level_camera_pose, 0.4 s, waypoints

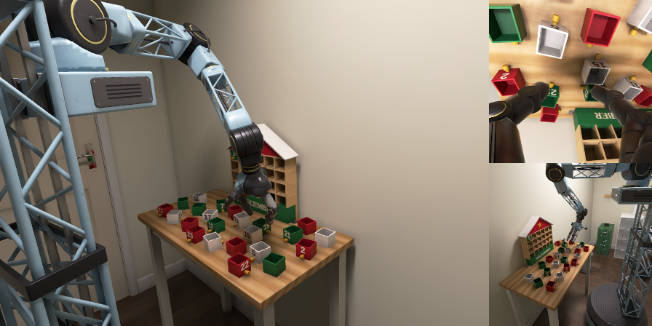R 19 422 934, 9 96 26, -73 -11 67, 61, tips 0 -43 176, 30 124 157, 0 41 178, -30 122 160. Camera 562, -2 25 97, 100 7 0
R505606484509596526427489567061t500500500i500500500m500500500r500500500

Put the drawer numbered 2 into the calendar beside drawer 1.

R541617472505596529420486559061t500499501r500504496
